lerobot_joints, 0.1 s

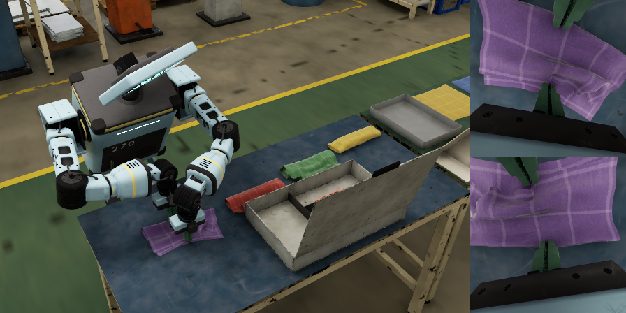R joints 122 17 -100 109 82 -81 94, 437 -13 14, 9 0 -100, 0 -100 -1, 4. L joints 120 3 -97 64 98 -87 -120, 553 -13 15, -13 1 -99, 2 100 1, 4. Torso joints 341. Base. Camera 1649 -501 1272, -67 42 -61, 54 84 -1
{"right_j1.pos": 122.3, "right_j2.pos": 16.6, "right_j3.pos": -99.6, "right_j4.pos": 109.1, "right_j5.pos": 82.4, "right_j6.pos": -80.9, "right_j7.pos": 93.8, "right_grip.pos": 4, "left_j1.pos": 120.0, "left_j2.pos": 2.8, "left_j3.pos": -97.3, "left_j4.pos": 64.3, "left_j5.pos": 98.3, "left_j6.pos": -86.8, "left_j7.pos": -120.4, "left_grip.pos": 3, "t1.pos": 340.9, "forward.pos": 0.0, "left.pos": 0.0, "turn_left.pos": 0.0}

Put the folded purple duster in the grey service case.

{"right_j1.pos": 122.2, "right_j2.pos": 16.6, "right_j3.pos": -99.6, "right_j4.pos": 109.0, "right_j5.pos": 82.3, "right_j6.pos": -80.9, "right_j7.pos": 93.7, "right_grip.pos": 6, "left_j1.pos": 119.9, "left_j2.pos": 2.7, "left_j3.pos": -97.4, "left_j4.pos": 64.2, "left_j5.pos": 98.2, "left_j6.pos": -86.7, "left_j7.pos": -120.4, "left_grip.pos": 6, "t1.pos": 340.8, "forward.pos": 0.1, "left.pos": 0.2, "turn_left.pos": 0.0}
